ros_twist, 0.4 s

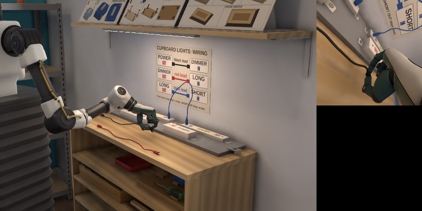R 433 -475 37, -6 -46 -89, 88 -45 17, 3, tips 18 33 107, 20 56 109, 7 45 63, -10 43 56, -22 42 51. Base. Camera -928 -1509 568, 78 57 -24, 59 -81 0

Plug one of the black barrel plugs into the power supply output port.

twist: {linear: {x: -0.021, y: -0.014, z: 0.028}, angular: {x: 0.51, y: -0.39, z: -0.26}}
gripper: {position: 0.000}
thumb: {thumb_x: 0.000, thumb_y: 0.000, thumb_z: 0.000}
index: {index_x: 0.000, index_y: 0.000, index_z: 0.000}
middle: {middle_x: 0.000, middle_y: 0.000, middle_z: 0.000}
ring: {ring_x: 0.000, ring_y: 0.000, ring_z: 0.000}
little: {little_x: 0.000, little_y: 0.000, little_z: 0.000}
cmd_vel: {linear: {x: 0.000, y: 0.000}, angular: {z: 0.000}}
